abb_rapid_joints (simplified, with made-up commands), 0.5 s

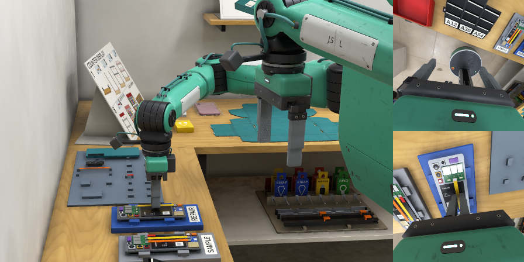R joints 84 57 -90 111 84 -86 64, 538 -287 47, 0 -1 -100, -16 -99 1, 7. L joints 126 48 -95 116 121 -100 69, 449 203 333, 0 0 -100, 0 -100 0, 110. Torso joints 547. Camera 845 1102 649, -27 -92 -29, -96 28 1
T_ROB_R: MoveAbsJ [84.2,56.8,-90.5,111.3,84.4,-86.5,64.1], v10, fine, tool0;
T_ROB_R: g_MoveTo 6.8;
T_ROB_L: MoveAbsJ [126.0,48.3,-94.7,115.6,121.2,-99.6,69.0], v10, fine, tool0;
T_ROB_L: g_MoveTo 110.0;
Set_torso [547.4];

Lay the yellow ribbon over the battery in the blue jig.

T_ROB_R: MoveAbsJ [83.7,57.1,-90.5,111.2,84.1,-85.9,63.7], v10, fine, tool0;
T_ROB_R: g_MoveTo 4.3;
